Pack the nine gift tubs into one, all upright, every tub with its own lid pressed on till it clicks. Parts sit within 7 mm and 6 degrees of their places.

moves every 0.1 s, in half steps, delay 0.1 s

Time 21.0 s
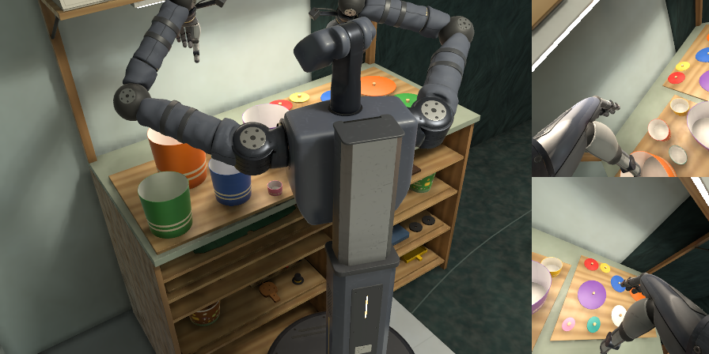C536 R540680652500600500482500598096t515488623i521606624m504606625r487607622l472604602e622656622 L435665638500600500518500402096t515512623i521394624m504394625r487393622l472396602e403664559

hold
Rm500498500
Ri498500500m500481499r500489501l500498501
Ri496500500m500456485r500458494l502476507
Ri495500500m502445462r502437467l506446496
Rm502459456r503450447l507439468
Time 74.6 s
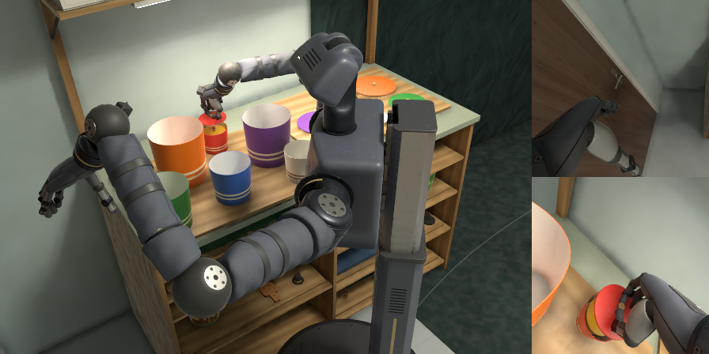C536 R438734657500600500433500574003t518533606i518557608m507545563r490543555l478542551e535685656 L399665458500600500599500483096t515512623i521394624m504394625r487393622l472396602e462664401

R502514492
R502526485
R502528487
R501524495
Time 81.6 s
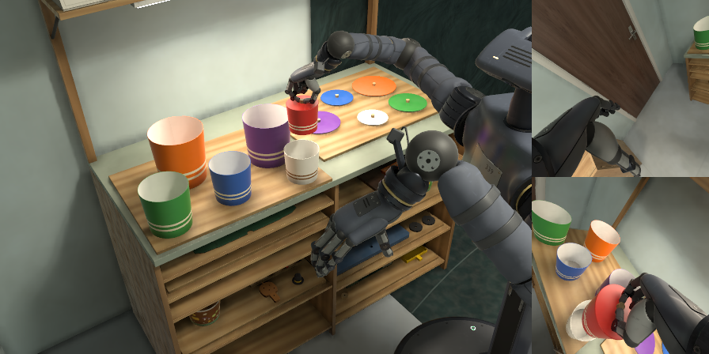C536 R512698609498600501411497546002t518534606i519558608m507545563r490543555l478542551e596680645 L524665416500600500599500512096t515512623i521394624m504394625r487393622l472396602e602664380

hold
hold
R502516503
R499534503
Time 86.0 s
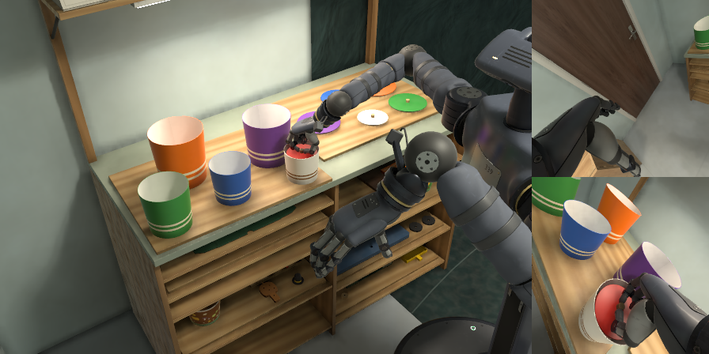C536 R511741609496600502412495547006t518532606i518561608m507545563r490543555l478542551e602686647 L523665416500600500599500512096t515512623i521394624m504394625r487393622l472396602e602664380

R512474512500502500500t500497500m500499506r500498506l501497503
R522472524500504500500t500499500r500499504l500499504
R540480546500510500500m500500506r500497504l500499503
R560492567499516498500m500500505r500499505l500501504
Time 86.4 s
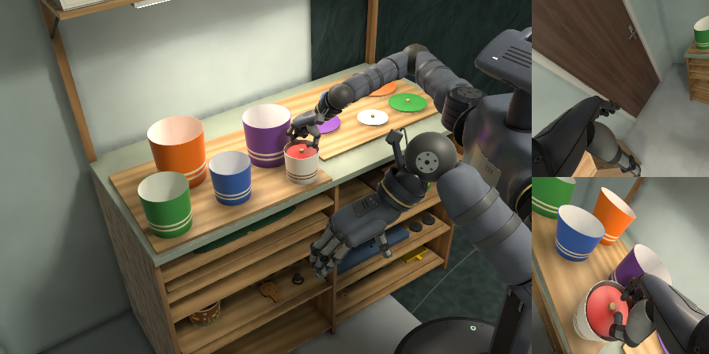C536 R514735613495600503413495549012t518528606i517566608m507544569r490541560l478540554e609686648 L523665416500600500599500512096t515512623i521394624m504394625r487393622l472396602e602664380

R569504578499520498500m500500504l501499504e570516504 Le490502504
R568512580499522498500r500501503l501499504e571518501
R567516579499524498500m500500501r500500502e566512497
R569520578499526498500e561510493
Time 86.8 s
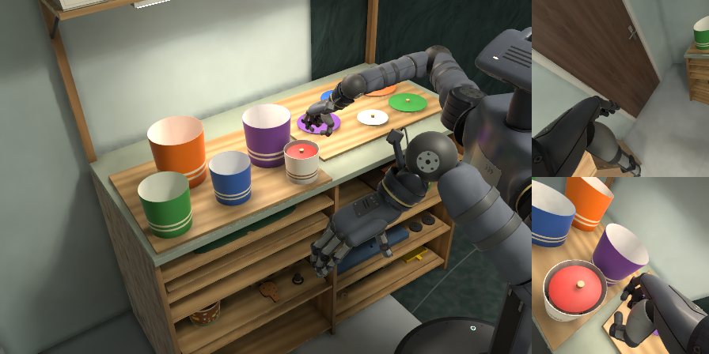C536 R528736630497600502421496562012t518528606i517566608m507544573r490540565l479539559e628690648 L524665416500600500599500512096t515512623i521394624m504394625r487393622l472396602e602664380

R569522578500526500500r500500501e559512490
R568524580500528500500
R568524580499530498500
R567526579499530498500
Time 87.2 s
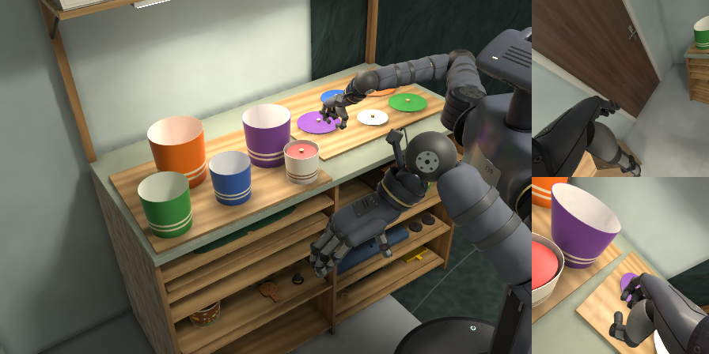C536 R543741647498600502436497577012t518528606i517566608m507544574r490540566l479539560e643692644 L524665416500600500599500512096t515512623i521394624m504394625r487393622l472396602e602664380

R566526577499530498500e535506488
R569526578499528498500e532506487
R567526579499528498500e524502490
R567526579500526500500e522504489
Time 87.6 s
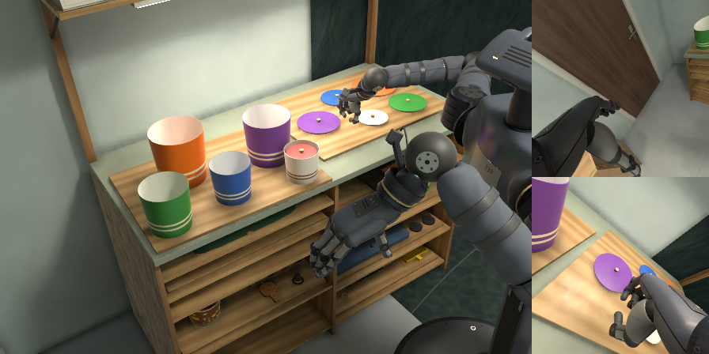C536 R557746664499600501455499589012t518528606i517566608m507544574r490540566l479539560e653693640 L523665416500600500599500512096t515512623i521394624m504394625r487393622l472396602e601665380

R566528577500524500500e522506489
R568530576497522499500e512504493
R565530575499520498500e509506495
R561528568500518500500
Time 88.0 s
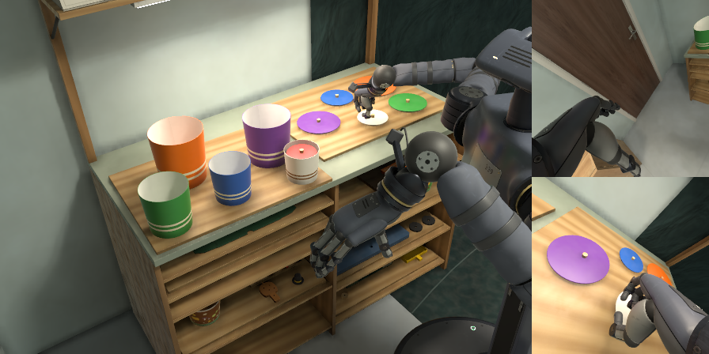C536 R572752681500600500471500596012t518528606i517566608m507544574r490540566l479539560e660694637 L523665416500600500599500512096t515512623i521394624m504394625r487393622l472396602e602664380

R548524555501512502500
R533518538500508500500
R519510519
hold
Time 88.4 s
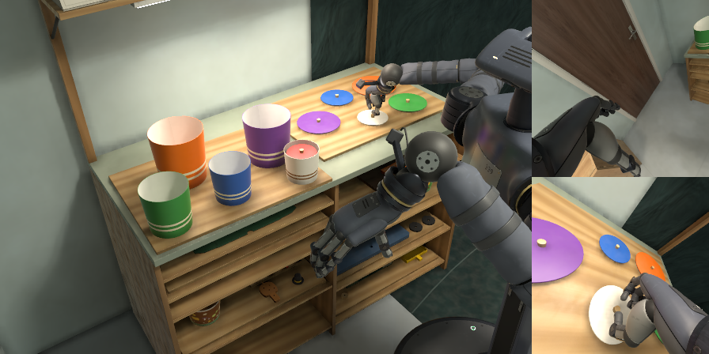C536 R580756692500600499480500598012t518528606i517566608m507544574r490540566l479539560e661694636 L524665416500600500599500512096t515512623i521394624m504394625r487393622l472396602e602664380

R503502501
hold
R503504501t500504500i501496500
R503516501t500505500i501495500
R503530501i501495500e485514507
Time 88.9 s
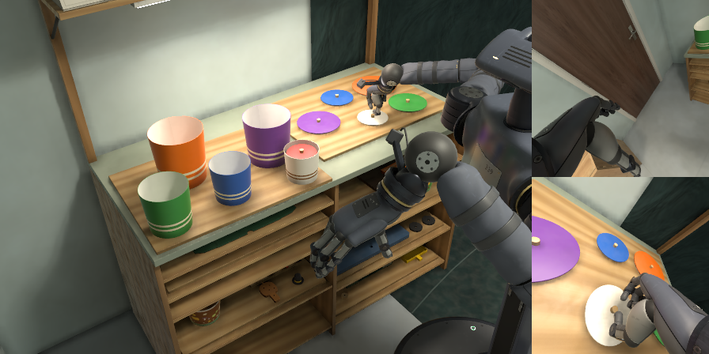C536 R581757692500600500480500598009t518530606i518564608m507544574r490540566l479539560e661694636 L523665416500600500599500512096t515512623i521394624m504394625r487393622l472396602e602664380

R502530499501500502500i500495500
R503524501i500495500
R503514501t500501500i501495500
Rt500499500i500499499
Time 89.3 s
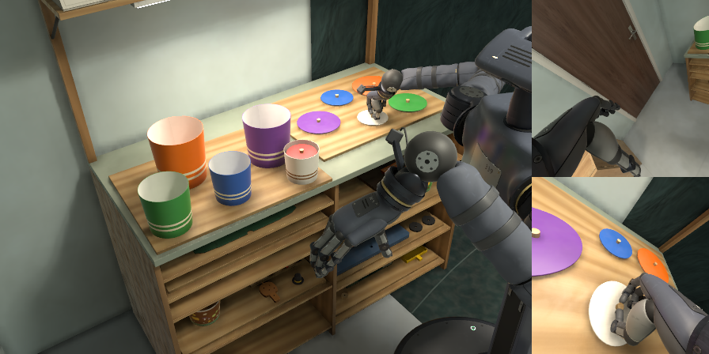C536 R581762692499600500480500598003t518533606i518558608m507544574r490540566l479539560e661696636 L523665416500600500599500512096t515512623i521394624m504394625r487393622l472396602e602664380

Rt500502499i500498498m500500498r500500498l500501498
Rt500503498i500497497m500500497r500500497l501500497
Rt500504498i501495498m500500497r500500497l501500497
Rt500504499m500500497r500500497l501501497
Rm500500497r500500497l501500498
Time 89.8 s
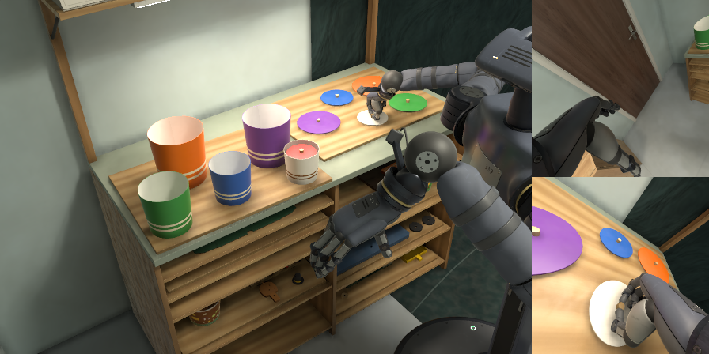C536 R581762692499600500480500598002t518534606i518558607m507544571r490540563l479539557e661696636 L523665416500600500599500512096t515512623i521394624m504394625r487393622l472396602e602664380

Rm500500497r500500497l500500498
Rm500500497r500500497l500500498
hold
R501504502m500500497r500501497l500501498
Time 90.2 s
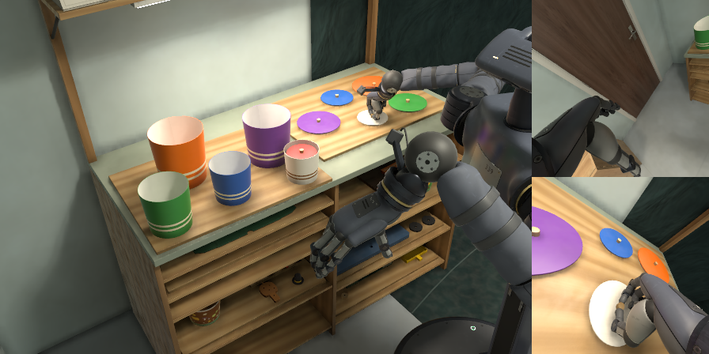C536 R581762692499600500480500598002t518534606i519558608m507544566r490540559l479540553e661696636 L523665416500600500599500512096t515512623i521394624m504394625r487393622l472396602e602664380

R501506502
hold
Rm500501498r499501499l500501499
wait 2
R500496493500498500500r500502499
R495488480
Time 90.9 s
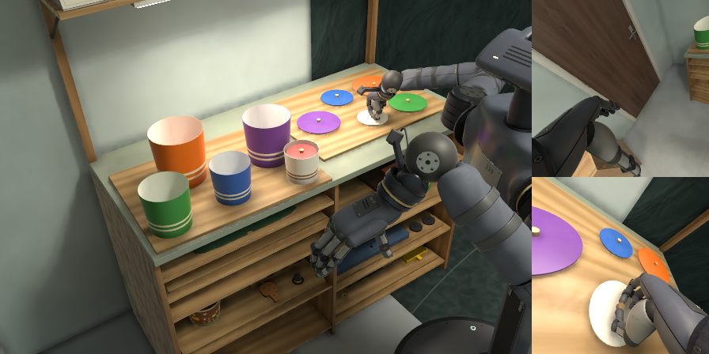C536 R581762691499600500479499598003t518534606i518558608m507545563r490542557l478541551e661696635 L523665416500600500599500512096t515512623i521394624m504394625r487393622l472396602e602664380

R484480458500494500500
R475474436500490500500e491496505
R468472421500486500500e491500505
R462468418500484500500e483498510
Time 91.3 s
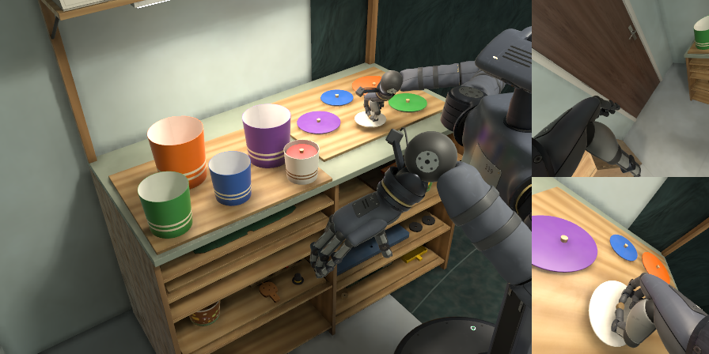C536 R575756678499600501472499596003t518534606i518558608m507545563r490543556l478541551e663695635 L523665416500600500599500512096t515512623i521394624m504394625r487393622l472396602e602664380

R459466417499480498500e474492516
R455466419499478498500e472490519
R455466422498478501500e464490522
R451462424498476501500e456496524
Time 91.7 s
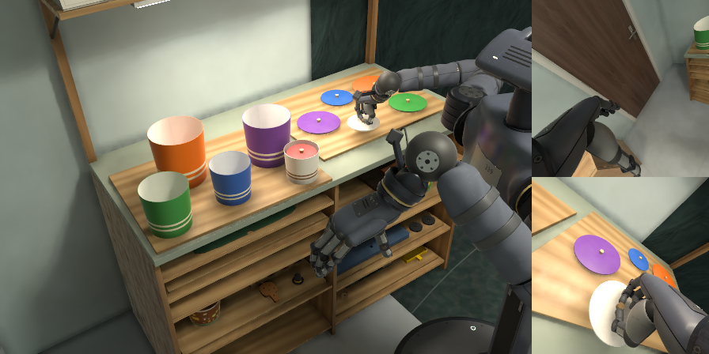C536 R565748660499600501458499591003t518534606i518558608m507545563r490543556l478541551e660693637 L523665416500600500599500512096t515512623i521394624m504394625r487393622l472396602e602665380

R448460426499476498500e446494531
R445460428500476500500e435492532
R443462429498474501500e430494531
R440462433498474501500e420494530
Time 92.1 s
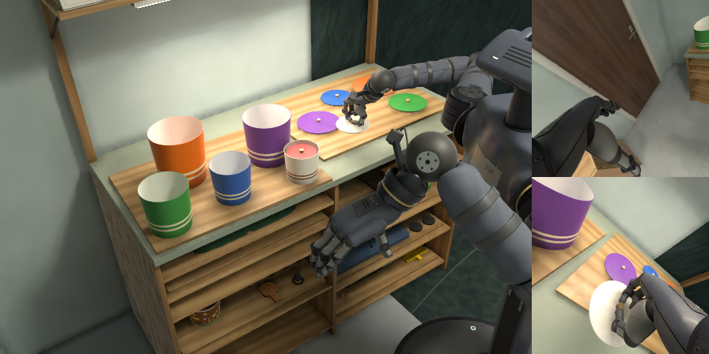C536 R553739644499600501441499581003t518534606i518558608m507545563r490543556l478541551e649693642 L523665416500600500599500512096t515512623i521394624m504394625r487393622l472396602e602664380

R437466435499474498500e407488531
R433468436500474500500e400484528
R428474436500476500500e391486522
R426480440498476501500e393484516
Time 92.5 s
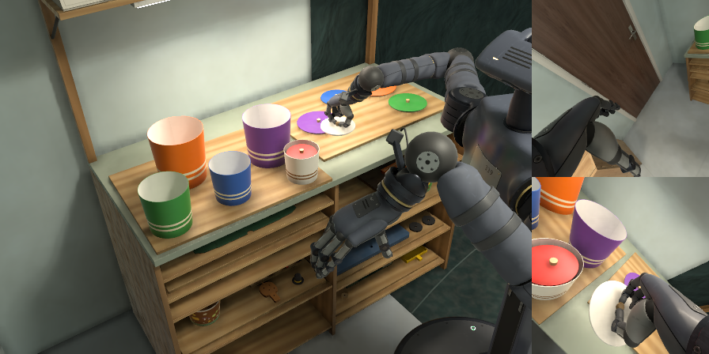C536 R538732629500600501427499568003t518534606i518558608m507545563r490543556l478541551e631691647 L523665416500600500599500512096t515512623i521394624m504394625r487393622l472396602e601664380

R422486445498478501500e390480508
R422494445500480500500
R422496449500482500500t501504497
R429502457498486501500
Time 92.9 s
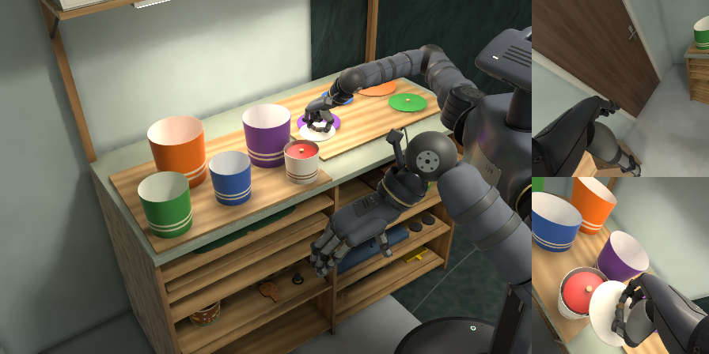C536 R520729617500600501417500556002t518534606i518558608m507545563r490543556l478541551e610687648 L523665416500600500599500512096t515512623i521394624m504394625r487393622l472396602e602664380

R445504468499490503500
R464504480
R483504492500498500500
hold
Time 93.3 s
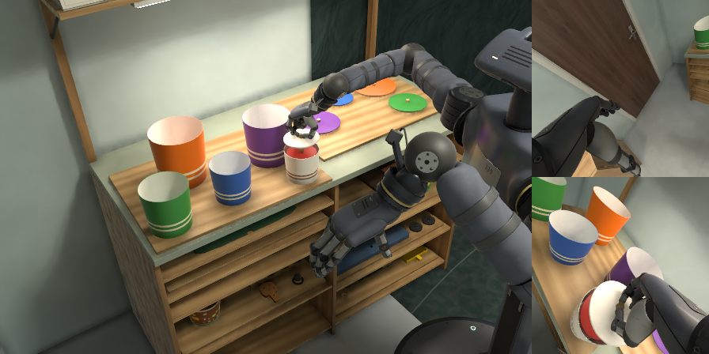C536 R511730611500600500414500552002t518534605i518558608m507545563r490543556l478541551e600685646 L523665416500600500599500512096t515512623i521394624m504394625r487393622l472396602e602664380

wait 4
R503500501
hold
hold
hold
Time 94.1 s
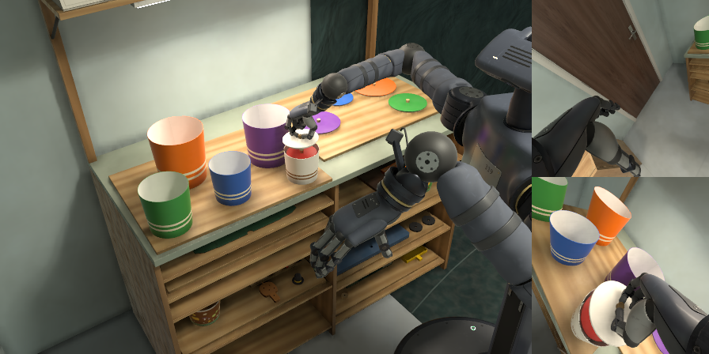C536 R511730611500600500414500552002t518534605i518558608m507545563r490543556l478541551e600685646 L523665416500600500599500512096t515512623i521394624m504394625r487393622l472396602e602664380

R506512494500504500500
R509524488499506498500
R505528490499506498500
R502524496500506500500
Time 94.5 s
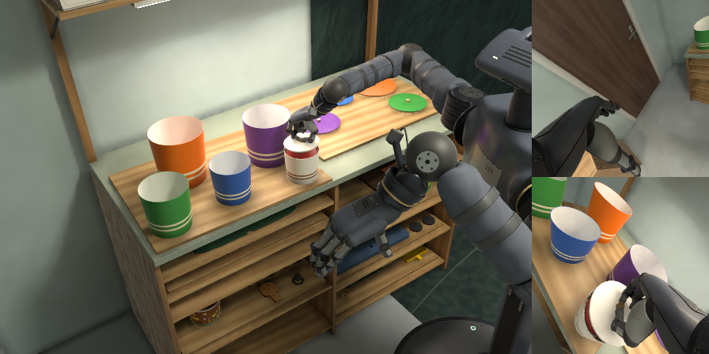C536 R511734609501600500416501555002t518534605i518558608m507545563r490543556l478541551e599685646 L523665416500600500599500512096t515512623i521394624m504394625r487393622l472396602e602664380

R503520501
R503514501498502501500
R500508504
R499506505
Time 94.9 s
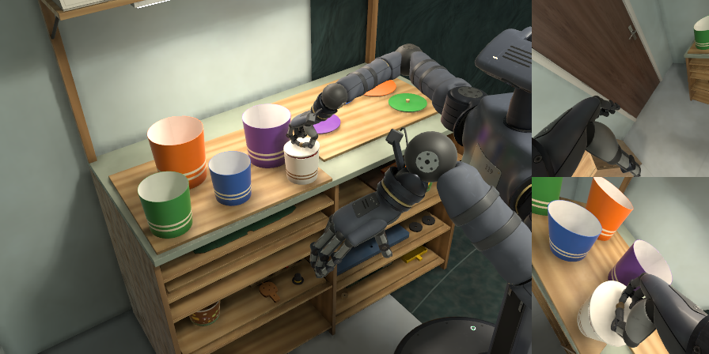C536 R511737610501600500417501556002t518534605i518558608m507545563r490543556l478541551e598685646 L523665416500600500599500512096t515512623i521394624m504394625r487393622l472396602e602664380

R499506503502500503500t500503499
R500506500503500505500
R503504501502500503500
hold
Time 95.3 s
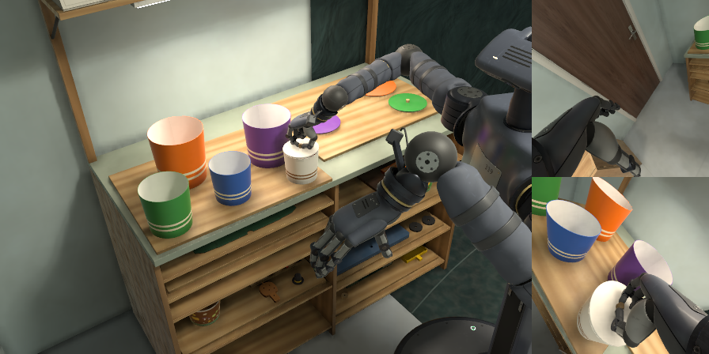C536 R511738610498600501417498556002t518534606i518558608m507545563r490543556l478541551e599685646 L523665416500600500599500512096t515512623i521394624m504394625r487393622l472396602e602664380

hold
hold
R503502501
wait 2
R503502501
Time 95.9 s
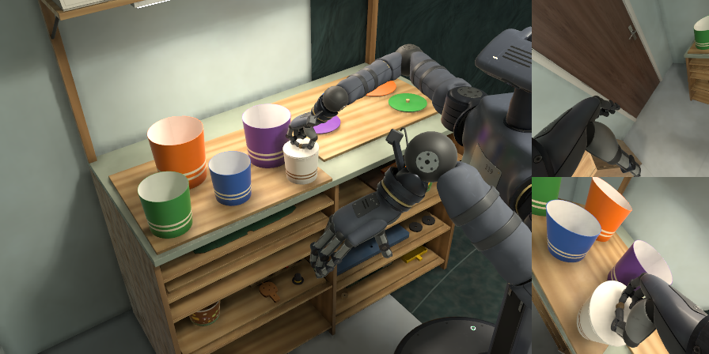C536 R511738610498600501417498556002t518534606i518558608m507545563r490543556l478541551e599686646 L523665416500600500599500512096t515512623i521394624m504394625r487393622l472396602e602664380

hold
hold
R501502502
R501504502
R503504501
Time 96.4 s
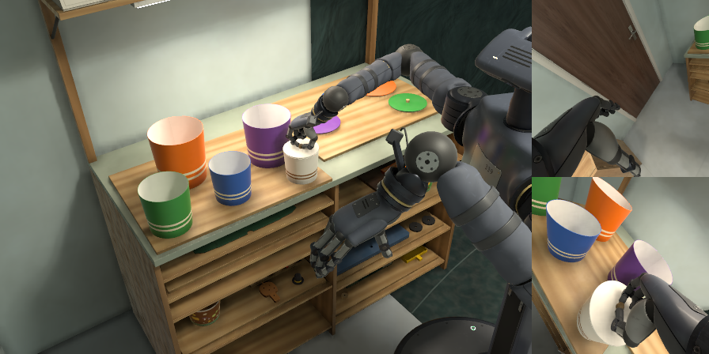C536 R511738610498600501417498556002t518534606i518558608m507545563r490543556l478541551e599686646 L523665416500600500599500512096t515512623i521394624m504394625r487393622l472396602e602664380

hold
hold
R503514501
R503524501
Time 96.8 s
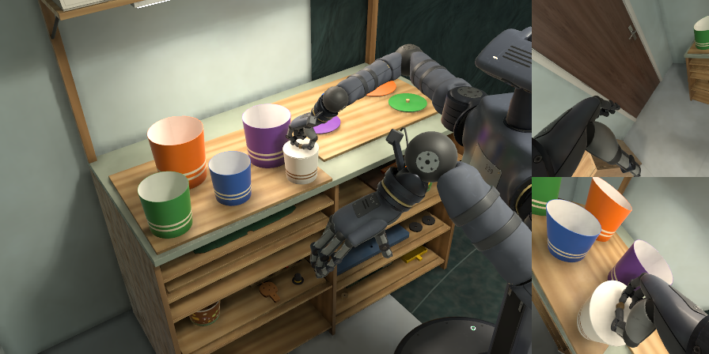C536 R511738610498600501418497556002t518534606i519558607m507545563r490543556l478541551e599686646 L524665416500600500599500512096t515512623i521394624m504394625r487393622l472396602e602664380

R503534501
R501542502
R502544503
hold
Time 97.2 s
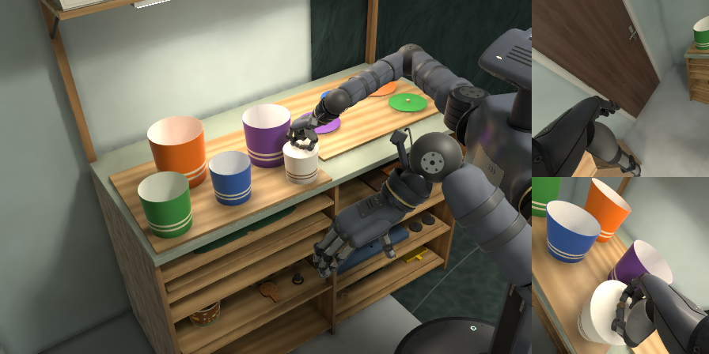C536 R511739609495600502418495557002t518535604i518559606m507545563r490543556l478541551e599686646 L525665415500600500599500512096t515512623i521394624m504394625r487393622l472396602e602664380

R500542504
hold
R500538504
R500524504
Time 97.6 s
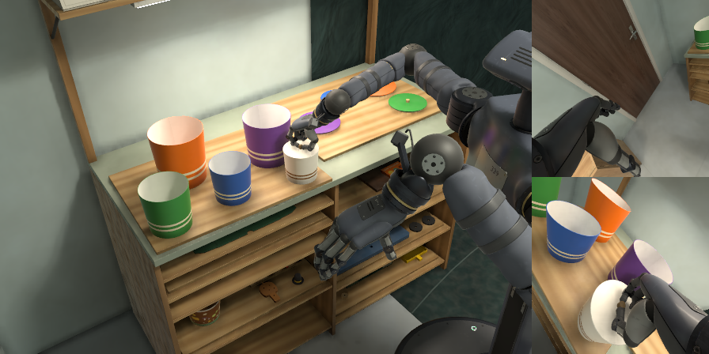C536 R511739609495600502418495557002t518535604i518559606m507545563r490543556l478541551e599686646 L525665415500600500599500512096t515512623i521394624m504394625r487393622l472396602e600664381

R500506504
R502498503
R501492502
R501480495
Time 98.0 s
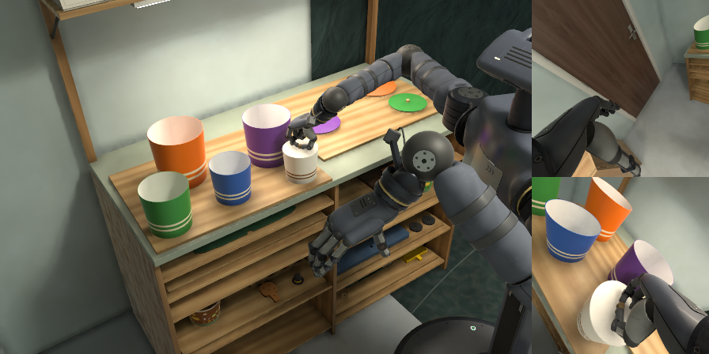C536 R510738611498600501418498557002t518534606i519558607m507545563r490543556l478541551e599686646 L522665417501600500599499512096t515512623i521394624m504394625r487393622l472396602e601664381

R500464484502498499500
R491446477
R481438481500496500500
R470428481500494500500
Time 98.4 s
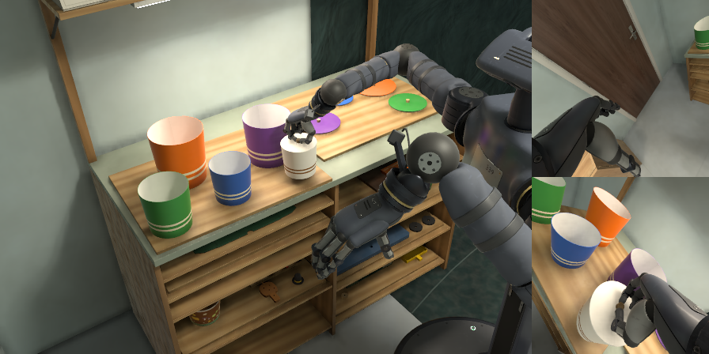C536 R508728606498600502416498555002t518534606i518558608m507545563r490543556l478541551e594684645 L524665415500600500599500512096t515512623i521394624m504394625r487393622l472396602e602664380

R464418475500494500500e441470477
R459414467500492500500
R452416464501488502500
R442430463501486502500
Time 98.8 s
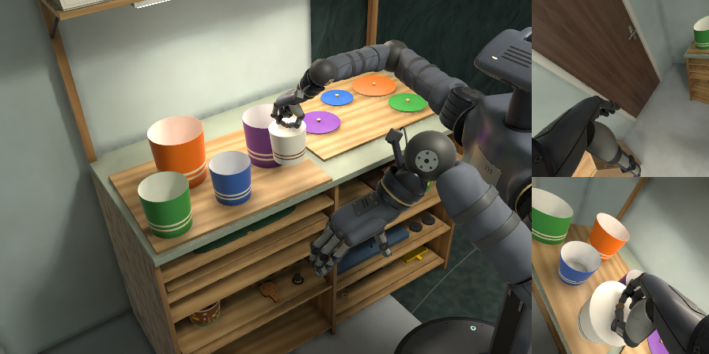C536 R498709600498600502413498549002t518534606i518558608m507545563r490543556l478541551e583678640 L523665416500600500599500512096t515512623i521394624m504394625r487393622l472396602e601664380

R431442465500484500500
R419464467498480501500
R411486470499478503500
R407500475499478503500
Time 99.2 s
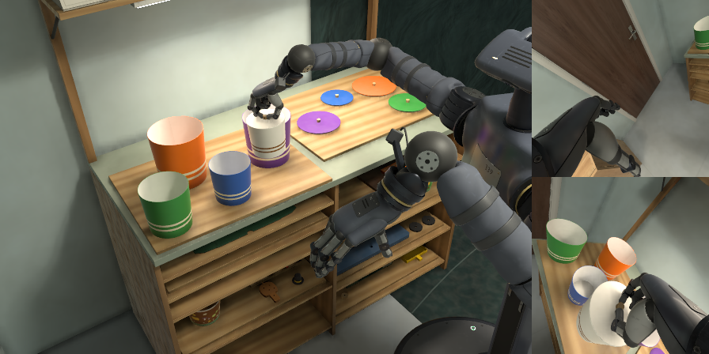C536 R480700592498600501407498536002t518534606i518558608m507545563r490543556l478541551e569673631 L523665416500600500599500512096t515512623i521394624m504394625r487393622l472396602e601664380

R409508481499480503500
R418512489500484504500
R430516496502490503500
R448514499499494503500
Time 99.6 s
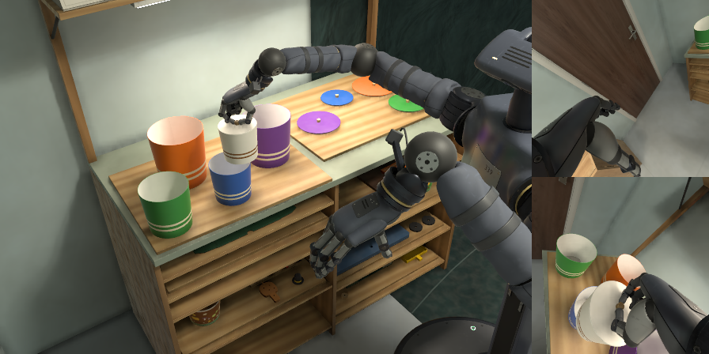C536 R461702589498600501403498524002t518534606i518558608m507545563r490543556l478541551e558673620 L523665416500600500599500512096t515512623i521394624m504394625r487393622l472396602e602664380

R466512502499496503500
R486506504
R499504503
hold
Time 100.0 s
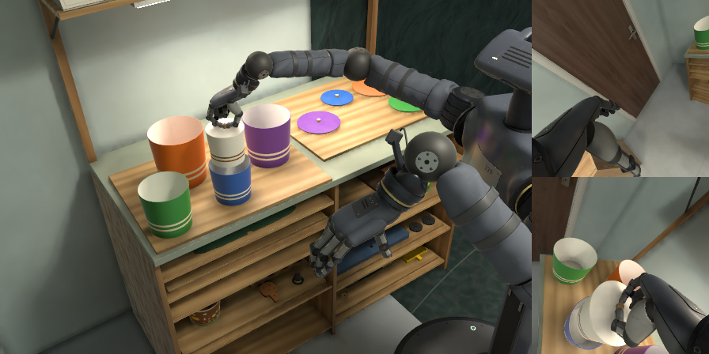C536 R456704589497600501403497522002t518534606i518558608m507545563r490543556l478541551e555673617 L523665416500600500599500512096t515512623i521394624m504394625r487393622l472396602e602664380

hold
hold
hold
hold
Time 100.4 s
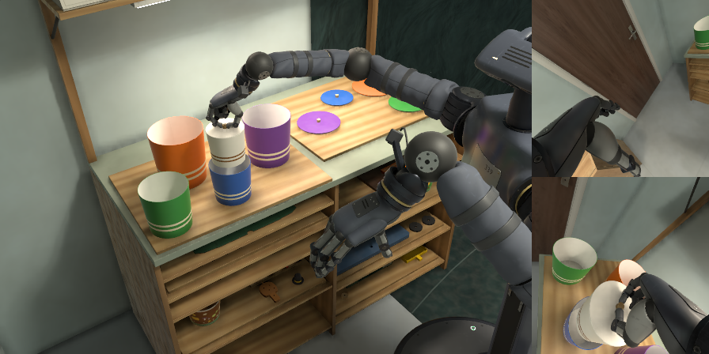C536 R456704589497600501403497523002t518534606i518558608m507545563r490543556l478541551e555673618 L523665416500600500599500512096t515512623i521394624m504394625r487393622l472396602e602664380

hold
hold
hold
hold
